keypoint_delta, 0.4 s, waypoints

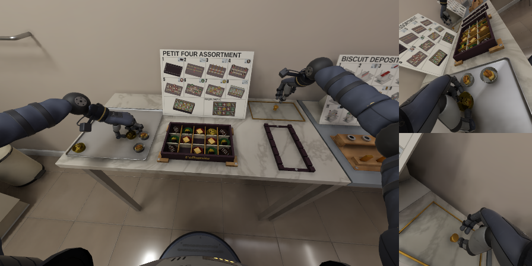R 404 407 596, 0 100 1, 7 -1 100, 14, tips 15 32 124, 24 62 125, 7 61 125, -10 40 66, -21 39 59. L -303 475 412, 0 100 0, -92 0 -40, 25, tips 16 -19 107, 16 -74 108, 6 -44 74, -10 -40 66, -22 -39 59. Base. Head 2 48. Camera 484, 0 74 67, 100 0 0

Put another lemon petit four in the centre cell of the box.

R500500500500500505500500496t500500500i501500500m500500500r500500500l500500500 L500500500513499505486499493t500497499i501504498m500500495r500500496l501500497
